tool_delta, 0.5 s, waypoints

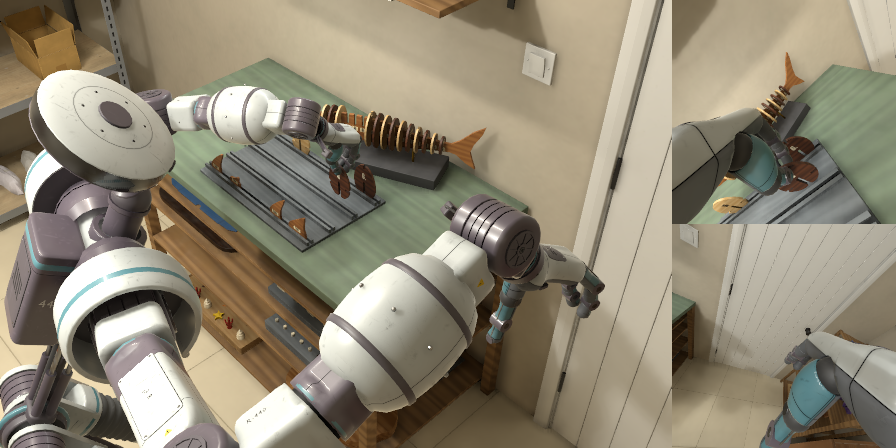R 270 845 762, 0 100 0, 91 0 41, 119, tips 21 -14 152, 30 130 154, 6 130 155. L -19 1210 1628, -6 98 18, -78 6 -62, 1, tips 22 -45 153, 30 -67 154, 5 -66 155. Base. Camera 1360, -2 65 76, 100 3 0

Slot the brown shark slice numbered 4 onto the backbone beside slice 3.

R501499499 L390450423511503563499t502485495i499508497m501506497 B500500500
